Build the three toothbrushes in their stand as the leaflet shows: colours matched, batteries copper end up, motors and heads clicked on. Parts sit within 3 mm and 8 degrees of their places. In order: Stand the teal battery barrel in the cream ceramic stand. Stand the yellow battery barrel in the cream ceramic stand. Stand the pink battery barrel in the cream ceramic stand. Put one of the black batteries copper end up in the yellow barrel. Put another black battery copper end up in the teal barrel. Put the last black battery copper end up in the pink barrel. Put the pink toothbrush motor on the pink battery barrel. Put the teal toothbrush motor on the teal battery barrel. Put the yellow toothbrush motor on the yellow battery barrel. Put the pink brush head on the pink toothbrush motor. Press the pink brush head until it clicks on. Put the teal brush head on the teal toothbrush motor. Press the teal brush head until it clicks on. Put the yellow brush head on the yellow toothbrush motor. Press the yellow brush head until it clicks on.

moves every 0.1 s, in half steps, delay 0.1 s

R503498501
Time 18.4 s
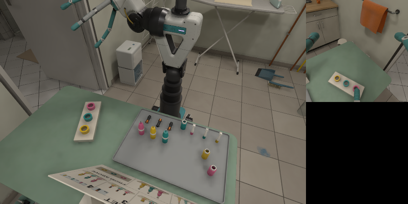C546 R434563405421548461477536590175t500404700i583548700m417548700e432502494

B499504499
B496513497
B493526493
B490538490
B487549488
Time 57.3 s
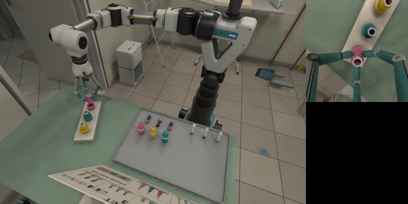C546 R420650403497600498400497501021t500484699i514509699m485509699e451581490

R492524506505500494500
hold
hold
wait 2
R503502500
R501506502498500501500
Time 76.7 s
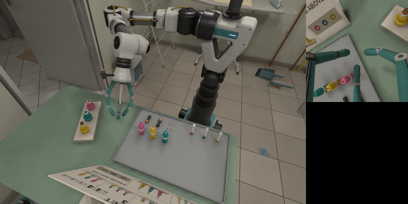C546 R468640368489590457482541590036t500476700i521512700m479512700e450582487

R598520535547498476500
R604530543545498480500e496484427
R609542549543500484500e499490430
R605564553539500492500e499502437
R592582550535500496500
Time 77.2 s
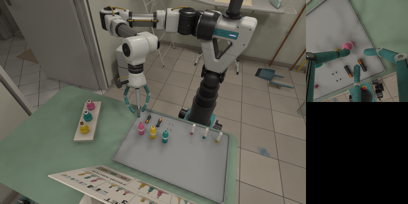C546 R489648379501599486485514598036t500476700i521512700m479512700e450579472

R568594538528500501500
R542592525520500502500
R523568513512500503500
R512540506
R507514502
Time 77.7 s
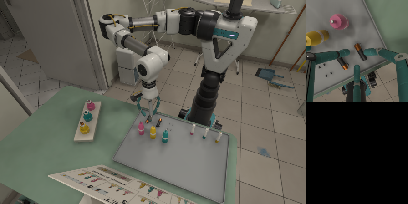C546 R497664385500600500485500599036t500476700i521512700m479512700e450585463

hold
hold
R501510502
R500524500
R500534500
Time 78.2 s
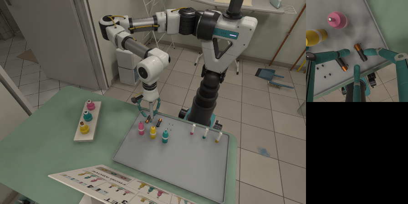C546 R498666385500600500485500599036t500476700i521512700m479512700e450586463

R501534502
R501524502
hold
hold
Rt500503500i497498500m503498500
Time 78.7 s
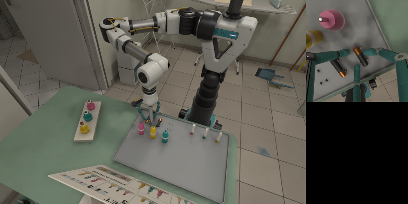C546 R497671385500600500485500599036t500476700i521512700m479512700e450588463

R503498500t500505500i495497500m505497500
Rt500505500i495497500m505497500
Rt500505500i495497500m505497500
Rt500505500i499500500m505497500
Rt500505500i500500499m505497500
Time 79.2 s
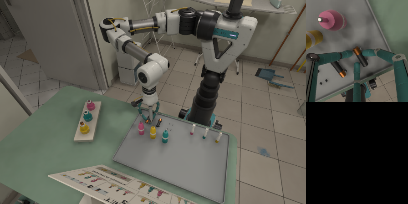C546 R497671385500600500485500599022t500484700i517510700m486508700e450588463

Rt500505500m505497500
Rt500506500m505497500
Rt500502500m505497500
Ri499500500m505497500
Rt500499500m505497500
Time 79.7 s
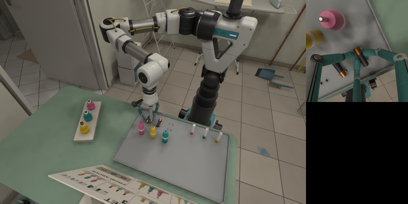C546 R498671385500600500485500599015t500488700i519511700m494503700e450589463

Rt500505498i496498498m504498498
Rt500509497i490494497m508496496
Rt500511496i488493496m510495495
hold
Rt500504499i492496498m506498497
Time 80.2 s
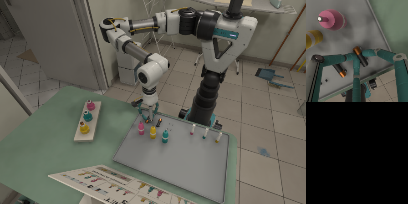C546 R497671385500600500485500599008t500493698i517509699m496501699e450589463

hold
hold
R502468499497502502500
R496436495495506506500
R473408485488514514500e497458515
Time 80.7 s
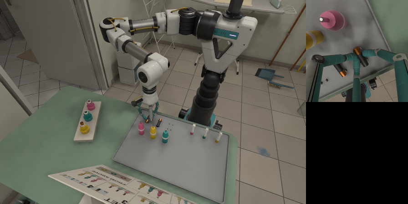C546 R497668384499600499486501599008t500493698i517510699m496502699e450587463

R448398475485522519500
R419408467478526524500
R396424464475528527500
R384442471469528529500
R380456477467526529500
